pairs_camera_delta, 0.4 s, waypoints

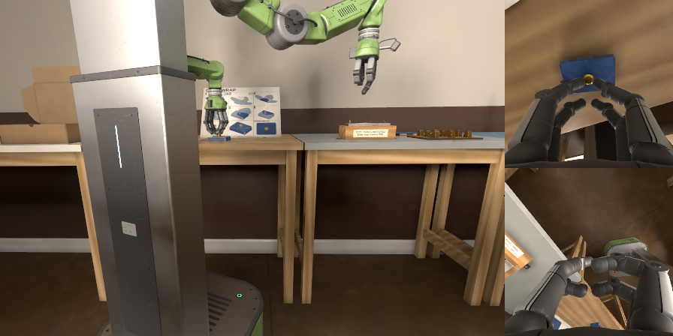R 370 -260 795, 1 98 21, -52 19 -83, 0, tips 1 0 147, 18 11 109, -18 11 109, -18 -11 108. L -162 -167 1087, 1 98 21, 90 9 -43, 10, tips 19 13 146, 18 -14 148, -18 -12 147, -18 12 147. Base. Camera 909, -1 -98 -21

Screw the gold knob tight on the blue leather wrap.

R: position x=+0 y=+0 z=+0 thumb thumb_x=+0 thumb_y=+0 thumb_z=+0 index index_x=+0 index_y=+0 index_z=+0 middle middle_x=+0 middle_y=+0 middle_z=+0 ring ring_x=+0 ring_y=-1 ring_z=+0 | L: position x=+0 y=-5 z=-1 rotation rx=-0.1 ry=+0.2 rz=+0.0 grip=-1 thumb thumb_x=+0 thumb_y=+0 thumb_z=+0 index index_x=+0 index_y=+1 index_z=+0 middle middle_x=+0 middle_y=+0 middle_z=+0 ring ring_x=+0 ring_y=+0 ring_z=+0 | base forward=+0 left=+0 turn_left=+0.0
